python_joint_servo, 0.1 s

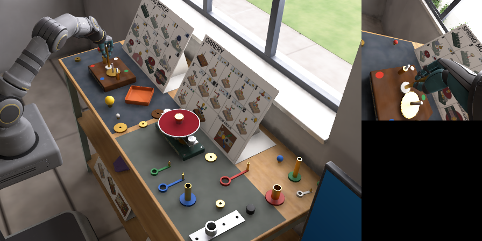R joints -14 49 34 78 -55 28 40, 537 355 103, 0 0 -100, 85 52 0, 4, tips 14 29 104, 20 45 105, 6 46 105. Torso joints 526. Base. Camera 41 -1087 1043, 38 64 -66, 86 -52 0
arm.servo_j([-0.245, 0.864, 0.587, 1.361, -0.955, 0.495, 0.701])
arm.gripper.move(0.004)
arm.move_thumb(0.014, 0.029, 0.104)
arm.move_index(0.020, 0.045, 0.105)
arm.move_middle(0.006, 0.046, 0.105)
torso.move(0.526)
base.move(0.000, 0.000, 0.000)

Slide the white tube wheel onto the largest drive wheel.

arm.servo_j([-0.245, 0.863, 0.588, 1.360, -0.955, 0.496, 0.701])
arm.gripper.move(0.001)
arm.move_thumb(0.014, 0.030, 0.104)
arm.move_index(0.019, 0.045, 0.105)
arm.move_middle(0.006, 0.045, 0.105)
base.move(0.000, 0.000, 0.001)
